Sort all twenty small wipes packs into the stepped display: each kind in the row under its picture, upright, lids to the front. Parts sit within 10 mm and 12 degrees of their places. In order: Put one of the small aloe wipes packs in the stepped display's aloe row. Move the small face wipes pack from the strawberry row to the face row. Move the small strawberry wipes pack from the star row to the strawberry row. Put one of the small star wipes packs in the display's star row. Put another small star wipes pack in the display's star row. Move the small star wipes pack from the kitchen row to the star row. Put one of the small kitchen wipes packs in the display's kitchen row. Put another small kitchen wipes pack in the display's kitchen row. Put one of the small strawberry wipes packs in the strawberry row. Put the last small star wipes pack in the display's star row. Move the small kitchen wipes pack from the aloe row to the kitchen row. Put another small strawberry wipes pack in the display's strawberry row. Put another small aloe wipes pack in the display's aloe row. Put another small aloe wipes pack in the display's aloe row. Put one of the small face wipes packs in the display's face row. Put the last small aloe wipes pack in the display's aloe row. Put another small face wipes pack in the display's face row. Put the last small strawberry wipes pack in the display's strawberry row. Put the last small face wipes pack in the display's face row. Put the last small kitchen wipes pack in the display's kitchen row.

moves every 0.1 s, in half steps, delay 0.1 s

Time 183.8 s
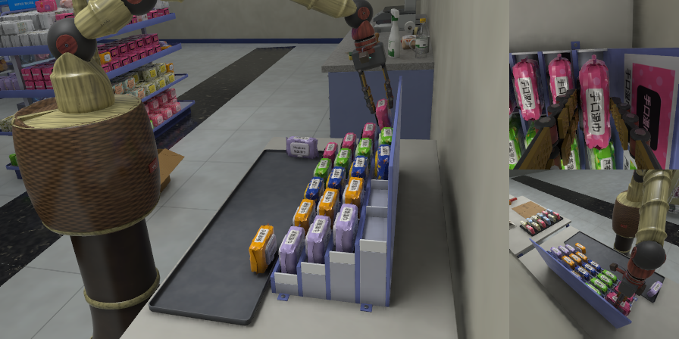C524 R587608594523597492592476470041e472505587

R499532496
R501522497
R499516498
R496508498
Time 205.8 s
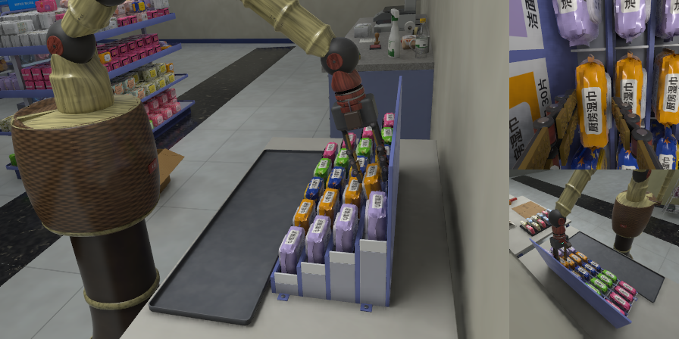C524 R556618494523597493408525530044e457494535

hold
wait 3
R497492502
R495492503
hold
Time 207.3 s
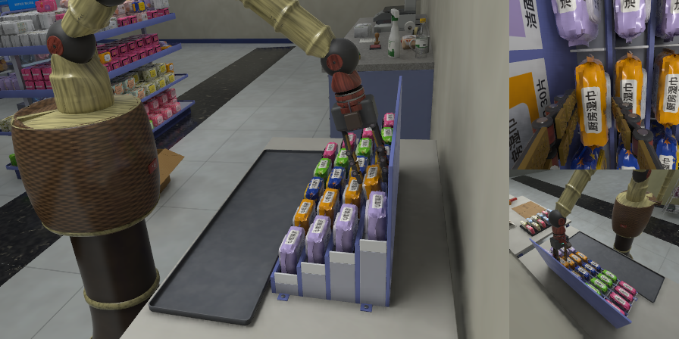C524 R556618494524597493408525530048e457494534

R497496502
R495488503
R492474506
R487460506
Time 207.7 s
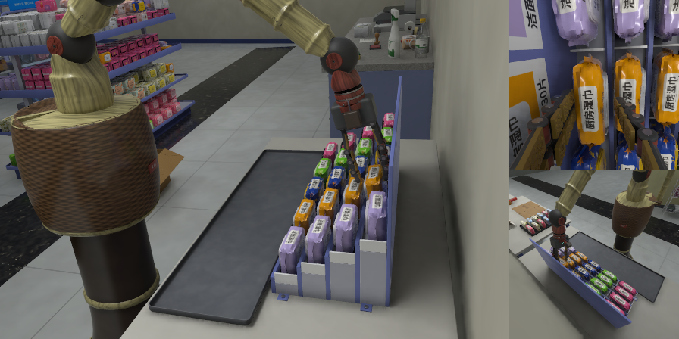C524 R556616494524597493408525530052e457493535

R481452508
R462442512501500504500
R440436519502500511500
R425436525505500514500
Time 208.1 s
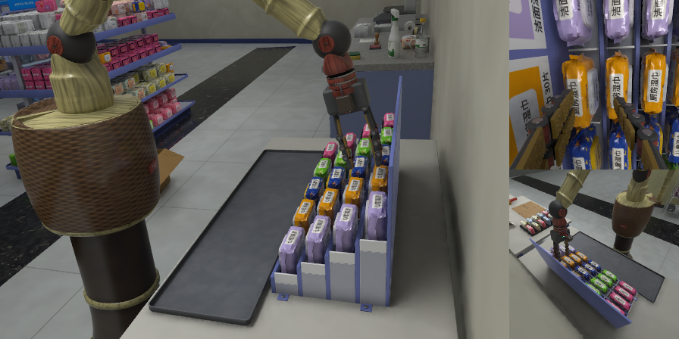C524 R550607496522597493408523530052e453485536

R415444529506500515500
R409452531506500515500
R408454532504500517500
R408456532505500518500
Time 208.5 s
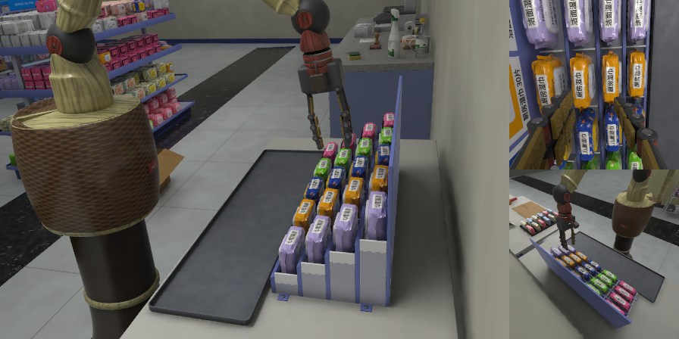C524 R530595502511599496406512531052e442468541

R411460529505500518500
R427476524506500515500
R445492518505500511500
R469500511503500508500
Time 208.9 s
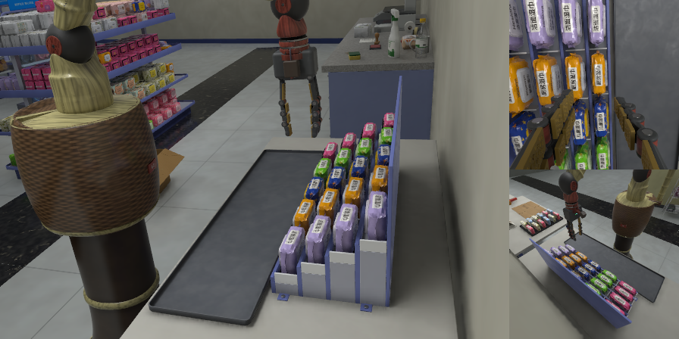C524 R517590507503600499405503531052e436462543

hold
hold
hold
hold
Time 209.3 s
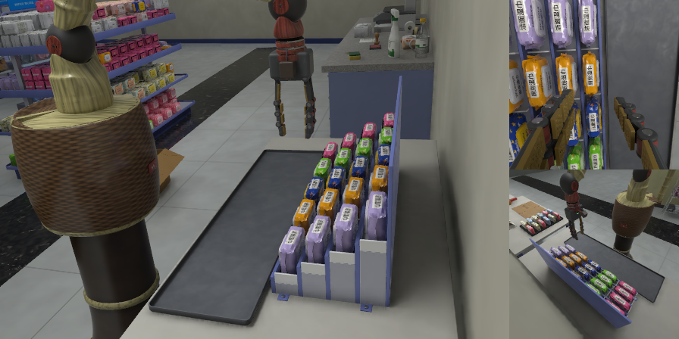C524 R514591507500600500405500531052e435461543

hold
hold
hold
hold
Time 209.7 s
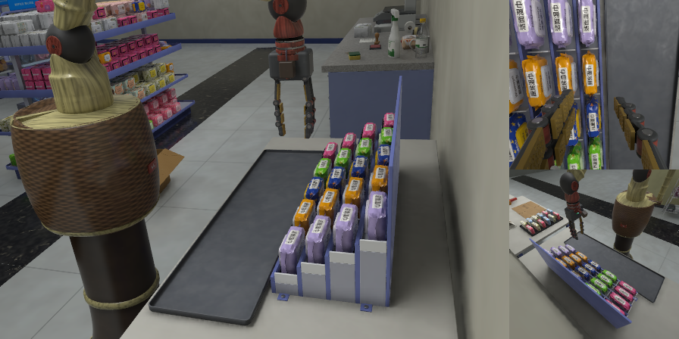C524 R514590507500600500405500531052e435461543

hold
hold
hold
hold
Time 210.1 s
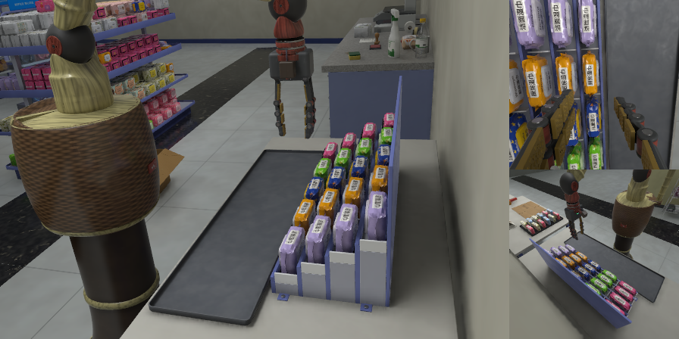C524 R514590507500600500405500531052e435461543

hold
hold
hold
hold
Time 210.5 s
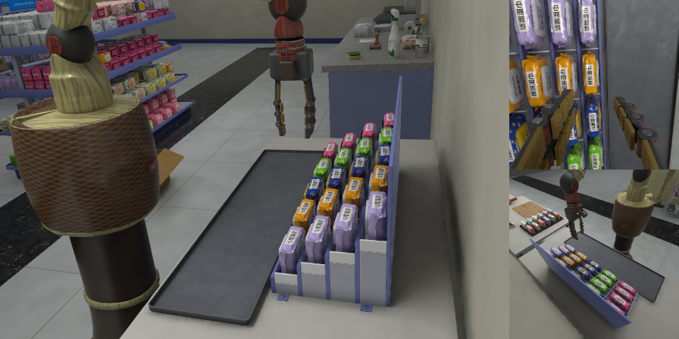C524 R514590507500600500405500531052e435461543

done
